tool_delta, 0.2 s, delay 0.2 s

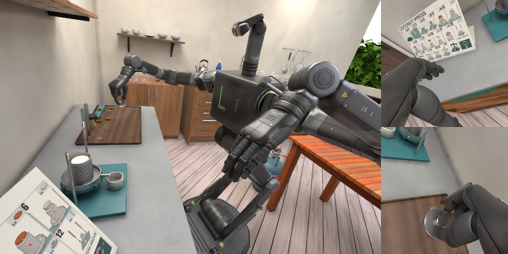R -334 336 941, 0 100 0, -50 0 -87, 9, tips 15 30 124, 16 64 125, 7 45 62, -10 43 56, -22 42 50. L 163 240 348, 0 100 0, 87 0 49, 96, tips 15 12 123, 21 -106 124, 4 -106 125, -13 -107 122, -28 -104 102. Base. Camera 535, 5 42 91, 99 -13 0

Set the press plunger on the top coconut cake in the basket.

R553582463500500506491t501511497i501489497m500500500r500500500l500500500 L499499501 B500500500
